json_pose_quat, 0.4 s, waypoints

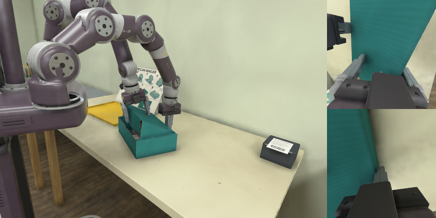R 507 -48 67, 0 -1 -100, 100 0 0, 0. L 376 18 121, 22 1 -98, -98 0 -22, 94. Base. Camera 64 -799 451, 46 83 -32, 88 -46 5
{"right": {"position": [0.507, -0.048, 0.067], "rotation": [0.002, 0.707, 0.707, -0.004], "gripper": 0.000}, "left": {"position": [0.376, 0.018, 0.121], "rotation": [0.081, -0.704, 0.702, -0.073], "gripper": 0.094}, "base": [0.000, 0.000, 0.000]}

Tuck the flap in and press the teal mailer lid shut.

{"left": {"position": [0.356, 0.018, 0.111], "rotation": [0.032, -0.709, 0.704, -0.027]}}
